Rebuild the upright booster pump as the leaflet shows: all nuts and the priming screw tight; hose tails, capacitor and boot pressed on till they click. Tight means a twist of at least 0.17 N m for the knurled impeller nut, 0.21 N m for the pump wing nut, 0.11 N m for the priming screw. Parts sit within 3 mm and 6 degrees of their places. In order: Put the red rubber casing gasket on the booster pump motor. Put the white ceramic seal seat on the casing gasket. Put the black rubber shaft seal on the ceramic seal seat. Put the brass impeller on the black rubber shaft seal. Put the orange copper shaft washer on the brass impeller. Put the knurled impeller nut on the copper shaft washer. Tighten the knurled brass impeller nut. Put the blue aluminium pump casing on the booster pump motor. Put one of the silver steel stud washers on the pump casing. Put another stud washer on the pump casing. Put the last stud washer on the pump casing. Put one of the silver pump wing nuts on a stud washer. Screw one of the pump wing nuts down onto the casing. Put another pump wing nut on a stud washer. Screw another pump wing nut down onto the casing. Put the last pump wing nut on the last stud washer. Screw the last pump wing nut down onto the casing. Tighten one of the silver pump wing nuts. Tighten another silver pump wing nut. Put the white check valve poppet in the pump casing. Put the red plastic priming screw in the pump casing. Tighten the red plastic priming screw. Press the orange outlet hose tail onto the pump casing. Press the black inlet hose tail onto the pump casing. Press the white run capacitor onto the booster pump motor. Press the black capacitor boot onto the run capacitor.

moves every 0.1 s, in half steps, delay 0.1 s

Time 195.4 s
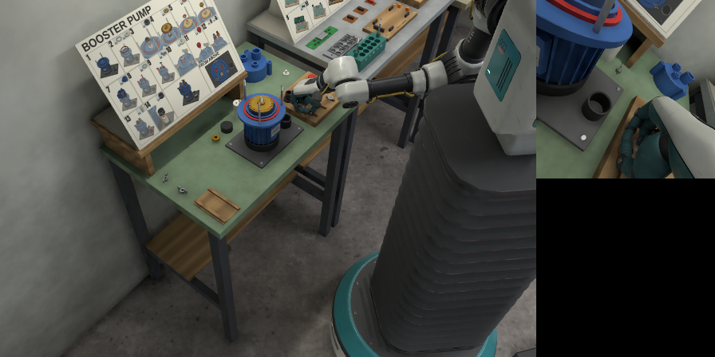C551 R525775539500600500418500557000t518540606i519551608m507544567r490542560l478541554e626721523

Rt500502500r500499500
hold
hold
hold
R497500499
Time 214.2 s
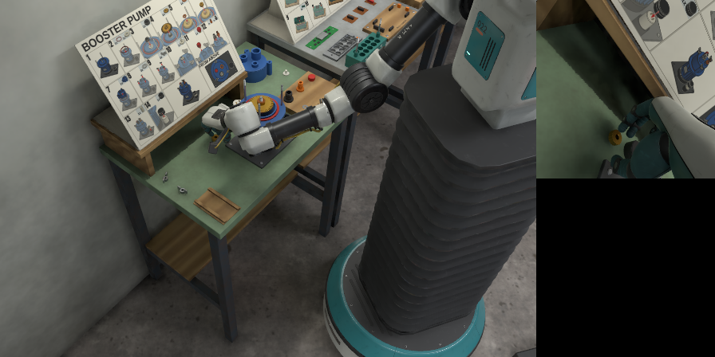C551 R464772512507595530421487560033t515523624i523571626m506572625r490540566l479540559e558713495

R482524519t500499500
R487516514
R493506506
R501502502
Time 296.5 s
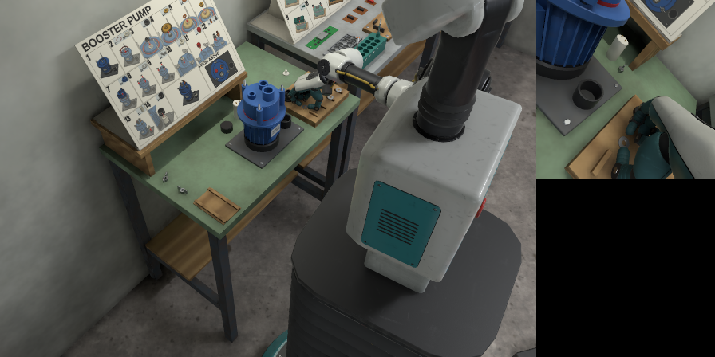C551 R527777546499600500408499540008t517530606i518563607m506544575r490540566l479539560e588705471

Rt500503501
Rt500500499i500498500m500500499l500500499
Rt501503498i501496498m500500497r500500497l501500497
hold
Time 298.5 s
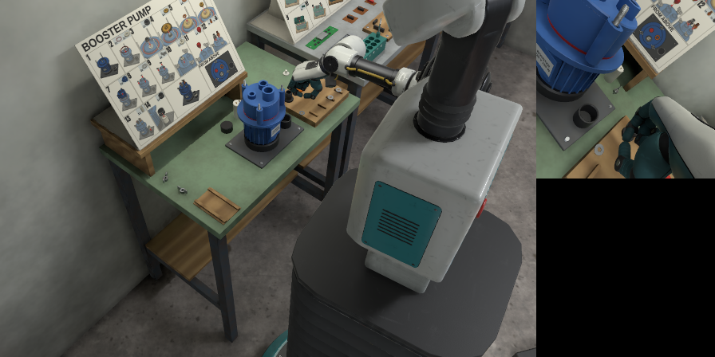C551 R524762542496600507406494533000t518538607i519553608m506543574r490540566l479539560e600701472

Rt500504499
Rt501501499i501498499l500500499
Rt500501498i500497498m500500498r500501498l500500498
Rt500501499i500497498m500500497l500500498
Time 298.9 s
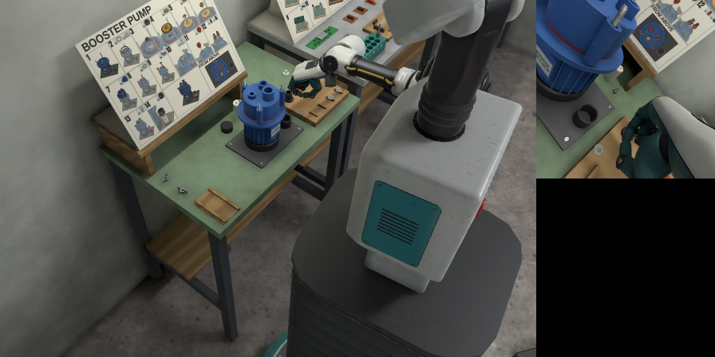C551 R524762542496600507406494533000t518540607i519552608m506543574r490540566l479539559e600701472

Rr500500498l500500498
Rm500500498r500500498l500501498
hold
R501496494500508500500t500499500i500501500r499500500l501500500
R500494491498518499500t500493500i499509500m500500502r500500502l500500501
R500504487496528498500t500488501i498515500r500500502l500499502
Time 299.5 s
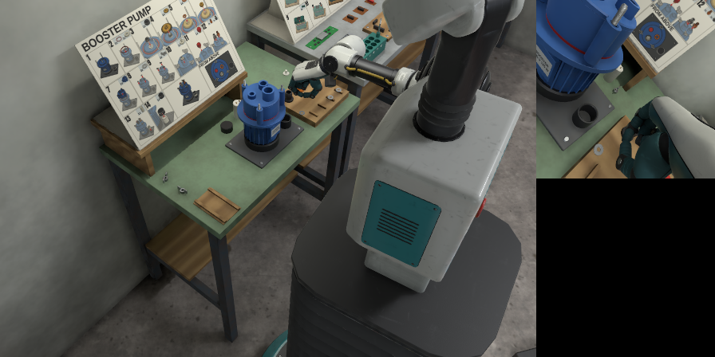C551 R524762542496600507406494534000t517539606i519552608m507543571r490541563l479540557e601701472

R499514488495534497500t500488500i498514500r500500502l500500502
R499526488492538498500m500500502r500500502
R500528491492540498500l500500501
R499530493495534497500
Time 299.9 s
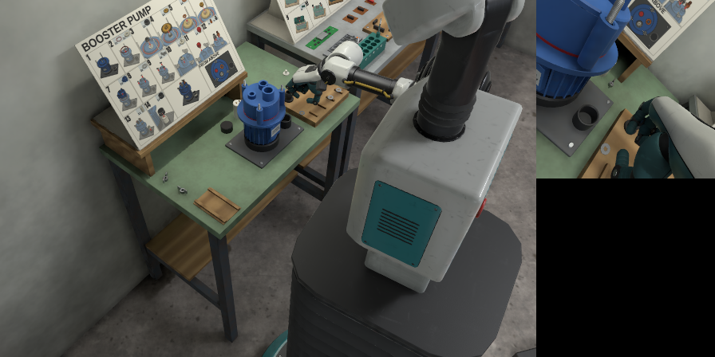C551 R525765540499600504415497553013t517527606i517567608m507543573r490540565l479539559e600705468

R501530494497528496500
R500520496498516499500
hold
hold
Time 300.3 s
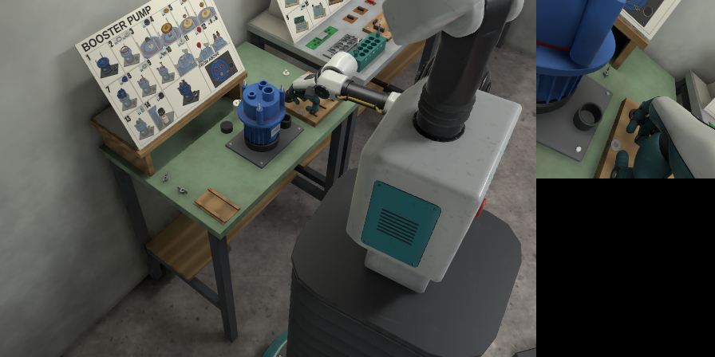C551 R525770539500600500427500568015t517526606i517568608m507543574r490540566l478539559e596710463

R498496499501500498500
hold
hold
hold
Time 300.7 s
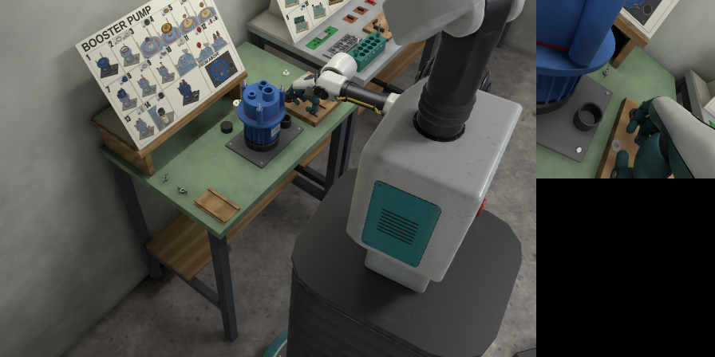C551 R525771539500600500428500569015t517526606i517568608m507543574r490540566l478539559e595710463

R501502498
R501516498499500502500
R498526499
R498530499
R498524499
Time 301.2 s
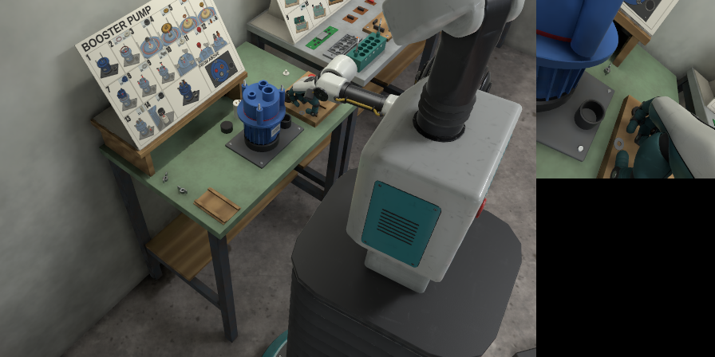C551 R525774539500600500428500569015t517526606i517568608m507543574r490540566l478539559e594711462

hold
R499502497
Ri500501501
hold
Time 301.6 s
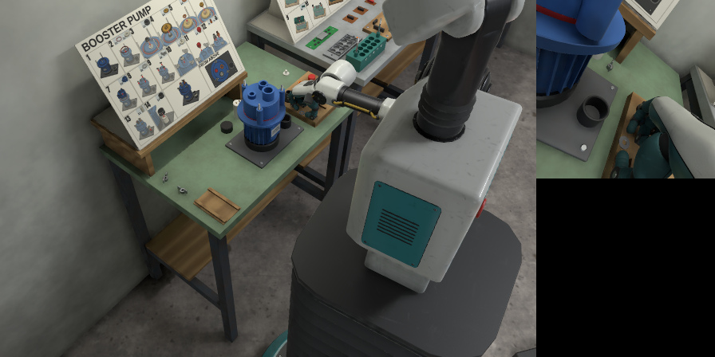C551 R525777539499600500428499569014t517526606i517567607m507543574r490540566l478539559e592712462

hold
Rt500505501i500496501
hold
Rt500504500i500495500
Rt500502500i500496500
Rt500502500
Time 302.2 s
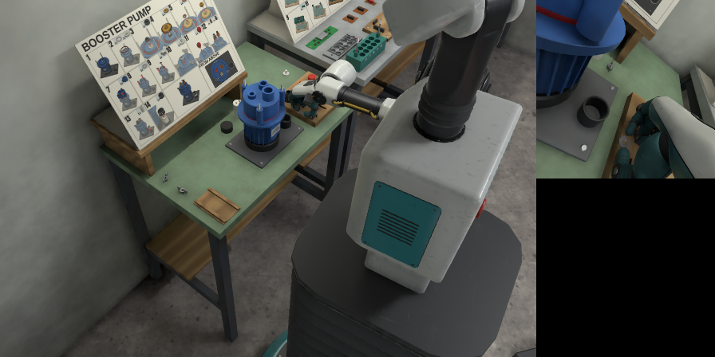C551 R525776539499600500428499569008t517530606i518563607m507543574r490540566l478539559e592712462

R499500497t500502500
Rt500501500
Rt501501499i501497499m500500499r500500499l501500499
Rt501502499i501496499m500500497r500500497l501500497
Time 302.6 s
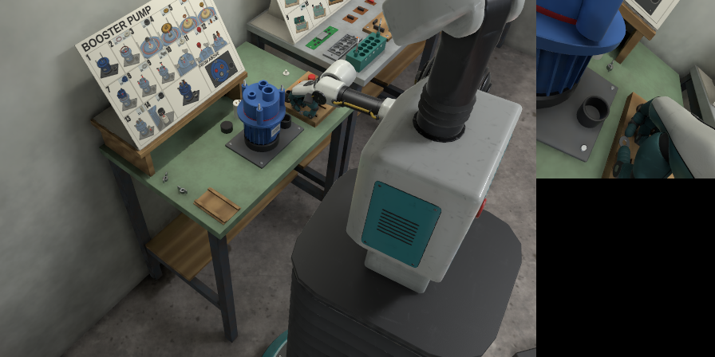C551 R525777539499600500428500569005t517532606i518561607m507543574r490540566l478539559e592712462

hold
Rt500503499i500496499m500500497r500500497l501500497
Rm500500497r500500497l500500498
Rt500502499i500497499m500500497l500500498
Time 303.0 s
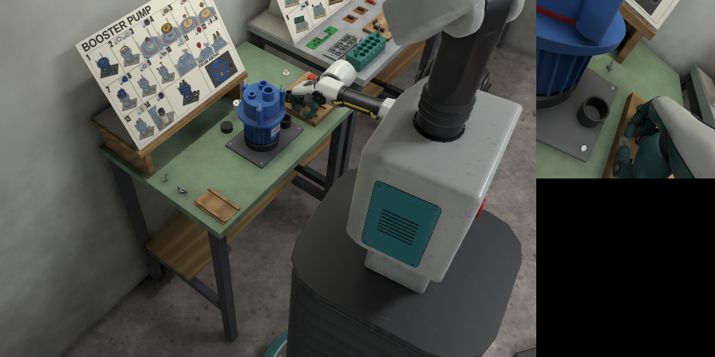C551 R524777539499600500428499569004t517532606i518560607m507543570r490540562l479539556e592712462

R501498498m500500497r500501498l500501498
R501490498t500501499
R499476497500498500500i500498499l500501500
R487450494504492502500m500500501r499500500
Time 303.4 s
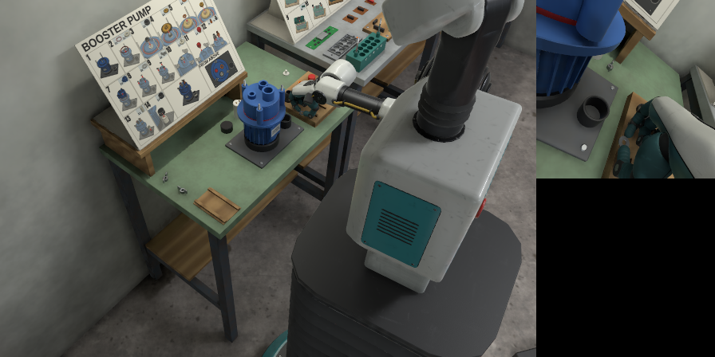C551 R525776539500600500428500569004t517533606i518560608m507543567r491541560l479540554e592712462

R476428490509484504500r499500501l500500501
R462412486513476506500m500500502
R452402485516470508500r500500501l500499501
R443392484518466509500
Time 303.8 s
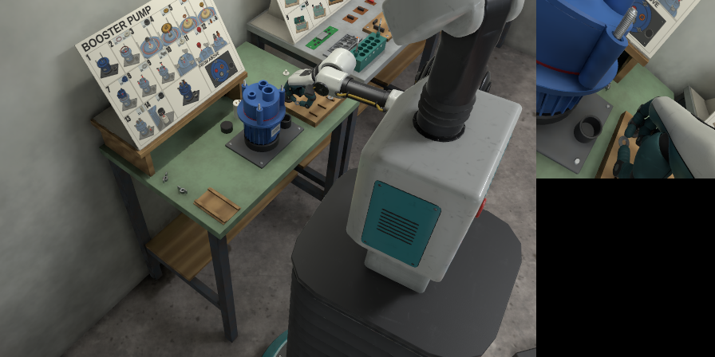C551 R520763538496600506420494560004t517533606i518560608m507543569r490541561l478540555e597709464

R442390483517462506500r500500501
R442392483514460503500l501500501
R442392483512458499500
R442394474508458497500
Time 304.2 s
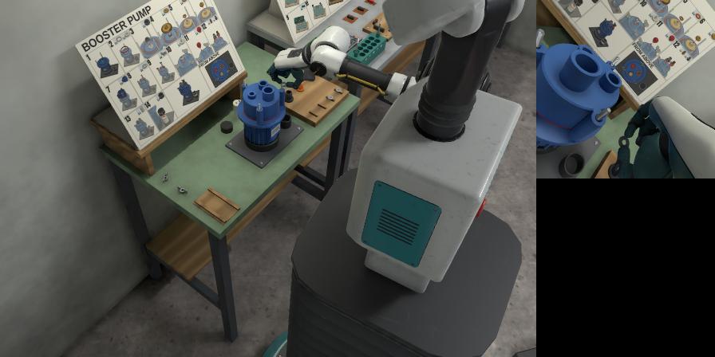C551 R508743535491598515408485537004t517533606i518560608m507543569r490541562l479540556e598704469

R443400461503458495500
R448416437497458492500
R455434414493460488500
R467460395489462486500
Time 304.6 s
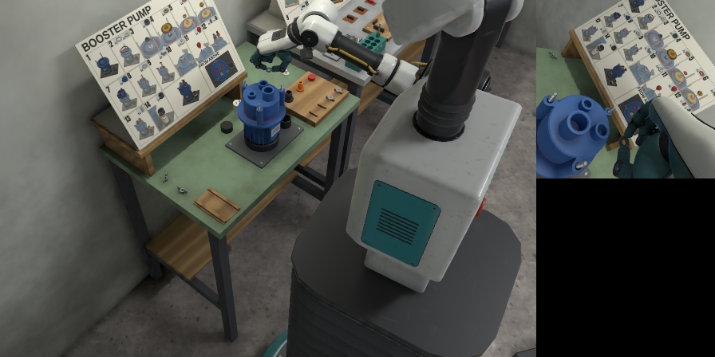C551 R498725527491599514401489510004t517533606i518560608m507543569r490541562l479540556e591701475

R475480386485464486500
R483506394484466488500
R487528412486472489500
R493540441488482492500
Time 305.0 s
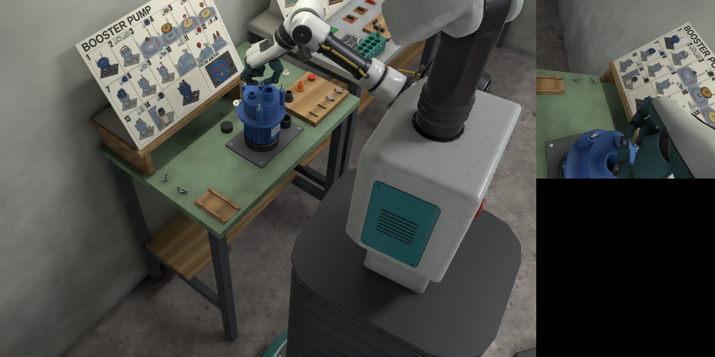C551 R494723507497600504401498487004t517533606i518560608m507543569r490541562l479540556e582705473

R497540470494490495500
R500526491496494498500
R499512497
hold
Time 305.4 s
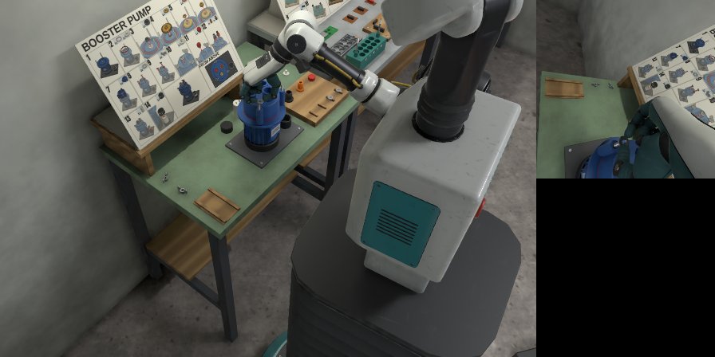C551 R493730501500600500402500480004t517533606i518560608m507543569r490541562l479540556e579709468

hold
Rt500500499m500500501
R499498497501500503500
R499502497501500507500
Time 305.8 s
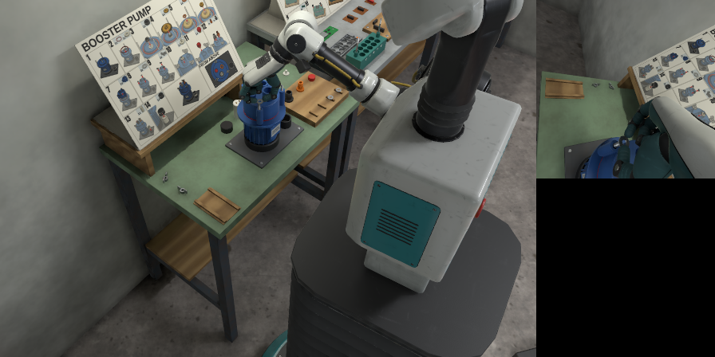C551 R493730501500600500402500480004t517532606i518560607m507543569r490541562l479540556e579709468

R500506496502500510500
R500510496
R500510496
R499510497
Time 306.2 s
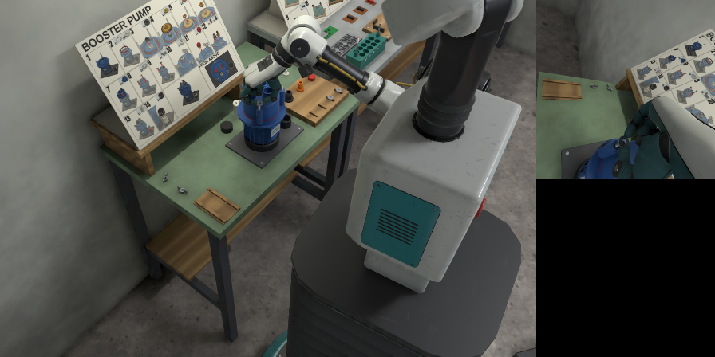C551 R493732501495600501402495480004t517532606i518560607m507543570r490541562l479540556e582709468

R498510499
R501512498
R501512498
R501510498
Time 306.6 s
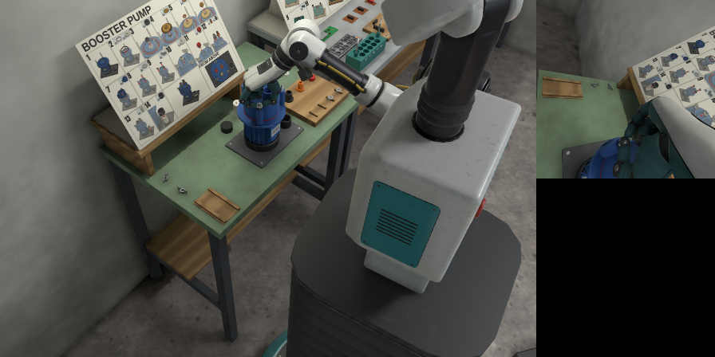C551 R493734501495600500402495480004t517532605i518560607m507543570r490541562l479540556e582710467

R501510498
R501508498
hold
Rt500500501
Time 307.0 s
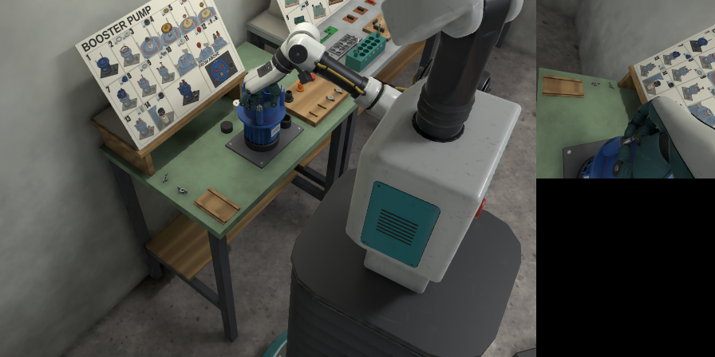C551 R493736501495600500402495480004t518532605i518560607m507543570r490541562l479540556e582711466

R499498497
hold
Ri500499500
hold
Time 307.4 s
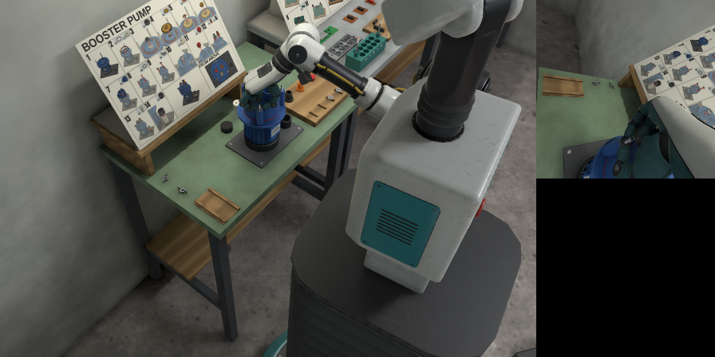C551 R493737501495600500402495480004t518532606i518560607m507543570r490541562l479540556e582711465

Rt500499500i500501500
Rt500497500i500503500
Rt500494501i500505500
Rt500495500i499507500m500500502r500500502l500500502
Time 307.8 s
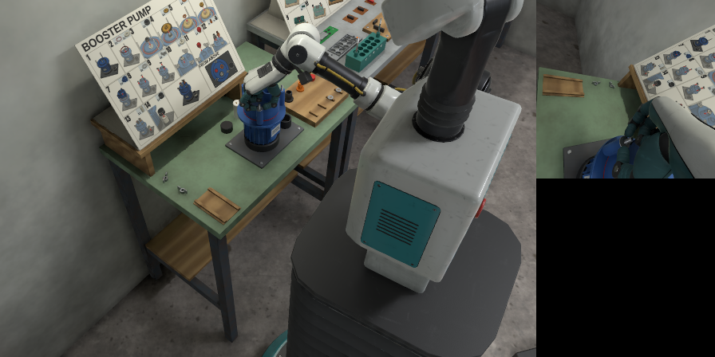C551 R493737501495600500402495480007t518530606i518562607m507543570r490541562l479540556e582711465

Rm500500503
Rm499500503r500500502
R501496498500502500500r500500502l500500501
R502482501498508499500m500500501l500500501
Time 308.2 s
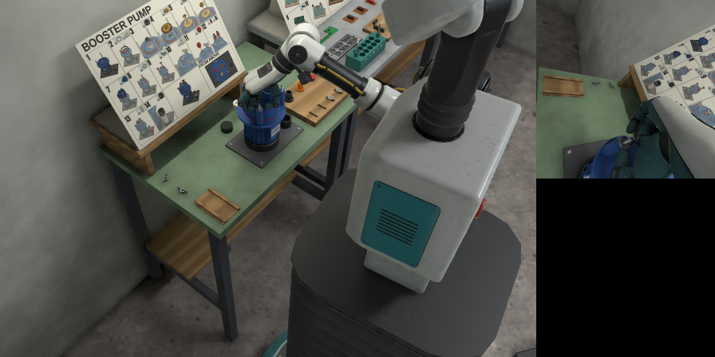C551 R493737501495600500402495480014t518526606i517568607m506543573r490541564l479540558e582711465

R506462505497516496500m500500501r500499501
R516444517496534494500
R530438530494550488500l501500501
R540444542494562486500
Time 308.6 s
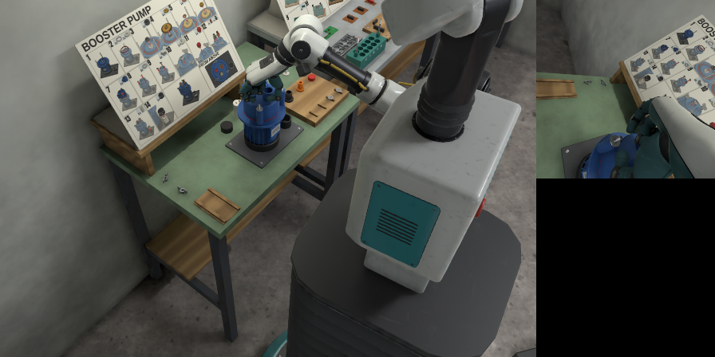C551 R495730503498600499400498495014t518526606i517568607m506543574r490540566l478540559e583709468

R545454549494566486500
R551470551497566488500
R555480556501566489500
R560488560503566493500
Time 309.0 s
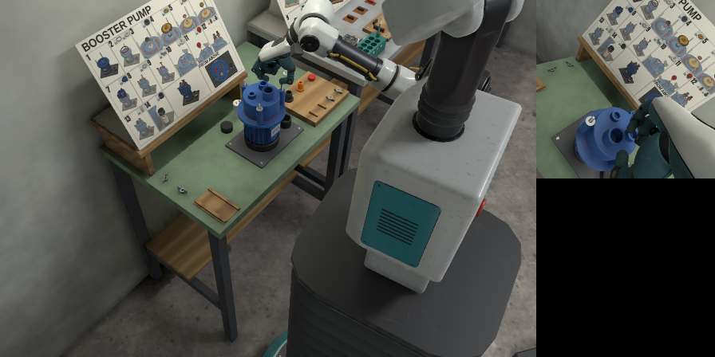C551 R504722513505600495407507537014t518526606i517568607m506543574r490540566l479539560e590703473

R564494565506568496500
R572506571509566504500
R580516574514564513500
R575534570515554519500
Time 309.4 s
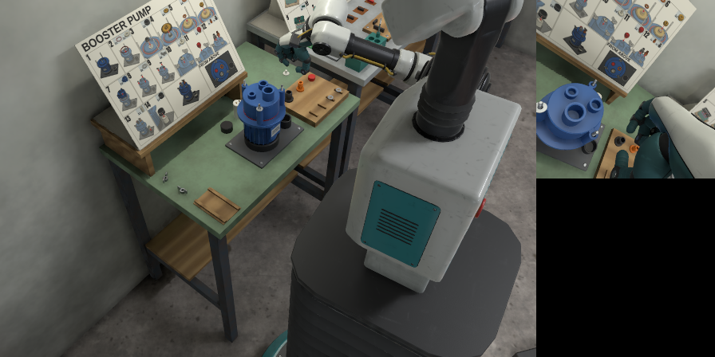C551 R517723526503600497432505573014t518526606i517568607m506543574r490540566l479539560e602694477

R565548558514544522500
R543556539509532522500
R526552524506522516500
R511536510502512510500
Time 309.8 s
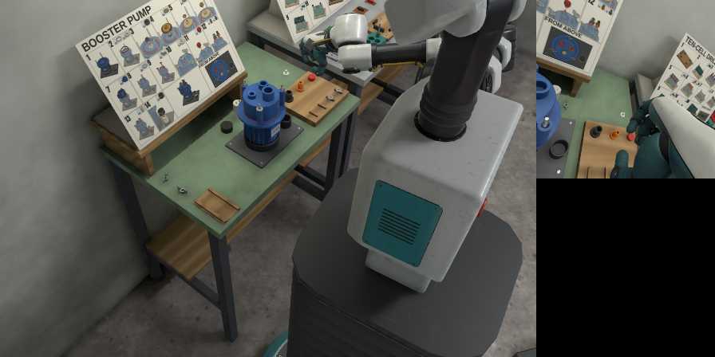C551 R528732537490599506454490589014t518526606i517568607m506543574r490540566l479539560e618674481

R503516504
hold
hold
hold
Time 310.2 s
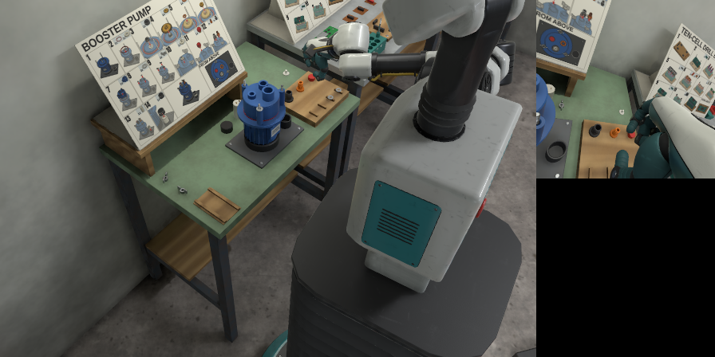C551 R529735538488599506458489590014t518526606i517568607m506543574r490540566l479539560e618680477

hold
hold
R496498498
hold
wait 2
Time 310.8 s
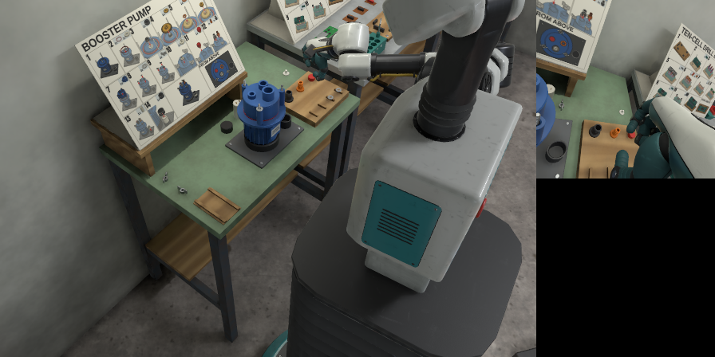C551 R529736538488599506458489590014t518526606i517568608m506543574r490540566l479539560e618681477

Rt500499501i500501502
Rt500495507i498507509
Rt501483516i498520516
Rt499471516i498530513
Rt499469508i500525506
hold
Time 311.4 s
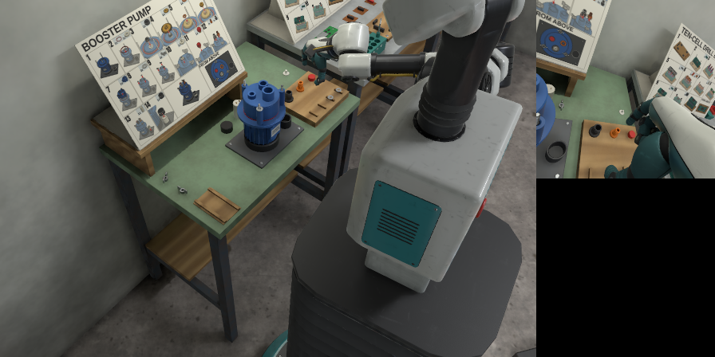C551 R529736538488599506458489590051t518503624i514595625m506543574r490540566l479539560e618681477

Rt498491499i501507499
Rt498496499
hold
R500498500500504500500t500512501i500488502
R510500512499514502500t500517502i500483502
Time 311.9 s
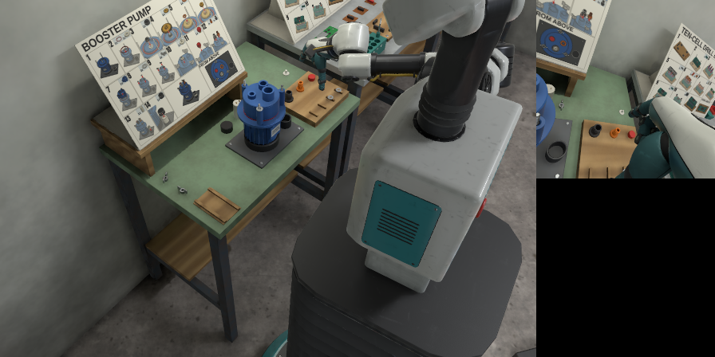C551 R529736538488599506458489590072t515488623i516606624m506543574r490540566l479539560e618681477

R522508524498530504500t500516501i500485501
R535524537498548504500t500513500i500489500
R540542542497562505500t500513500i500489500
R542550542497568505500t500514500i500488500
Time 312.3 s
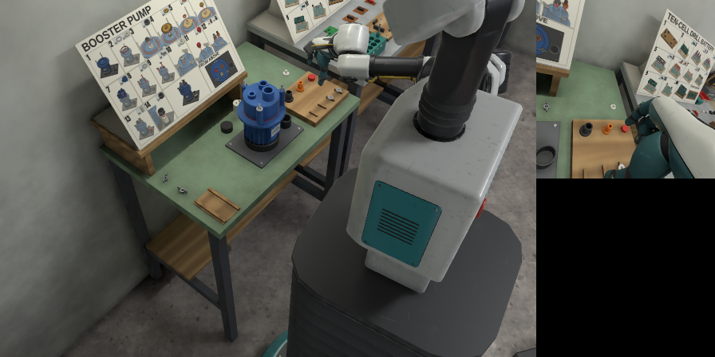C551 R533738542487599508474489596044t515507624i516587626m506543574r490540566l479539560e616687474

R541550540497570505500t500512500i500488500
R537548538498570504500t500509500i500488500
R537548538498572504500t500508500i500495500
R538548541498572504500t500502500i500494500
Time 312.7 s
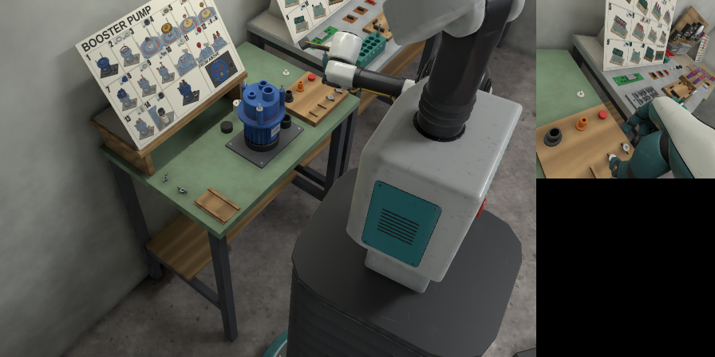C551 R541747551487599511519491598021t515522624i516572626m506543574r490540566l479539560e605703468

R540548542497570505500t500503500i499496500
R542552542497568505500t500504499i500493499
R539552539498562504500t501515496i502485495m500500497r500501498l500500498
R528548529499548502500t500501500i500501500m500500501r500500501l500499500
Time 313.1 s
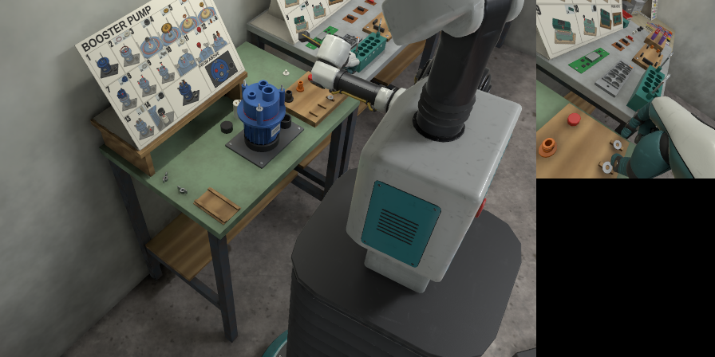C551 R549757559489598514561495579013t515526624i515566626m506543574r490540566l479539560e588709467

R515538514499530502500i499505501m500500501r500500501
R505522503500514500500l500500501
hold
hold
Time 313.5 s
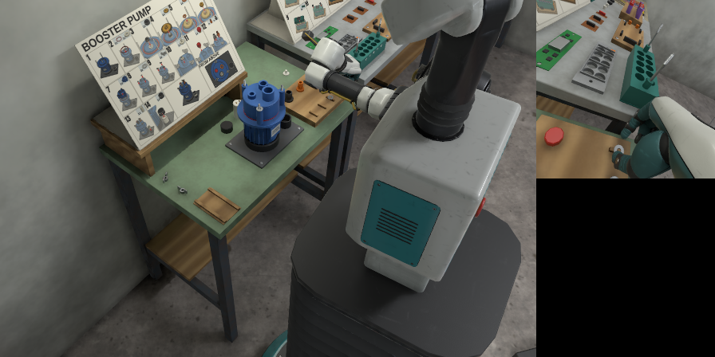C551 R553766563492599515578497563011t515528624i515565625m506543574r490540566l479539560e577709469

R501496498
hold
hold
R503506495
R508518493
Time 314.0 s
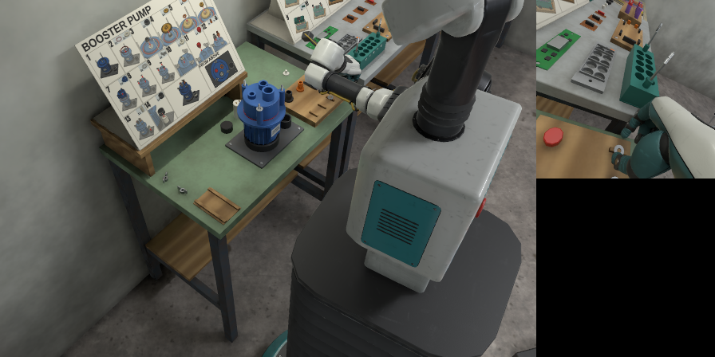C551 R553766563492599515578497563012t515528624i515566625m506543574r490540566l479539560e577709469

R509528491
R505524494
R502516496
hold
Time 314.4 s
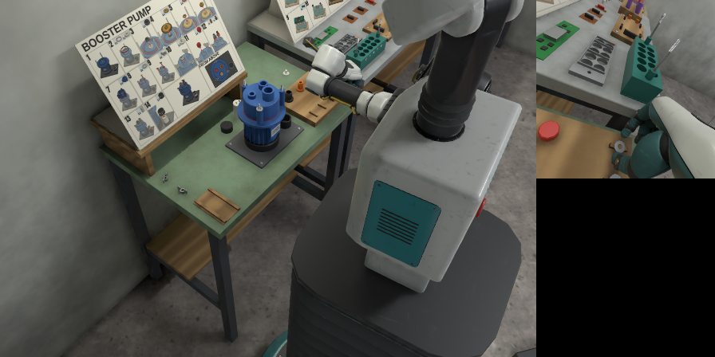C551 R554771562492599515578497563012t515528624i515566625m506543574r490540566l479539560e576710468

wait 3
Rt500499500
R502498496
hold
hold
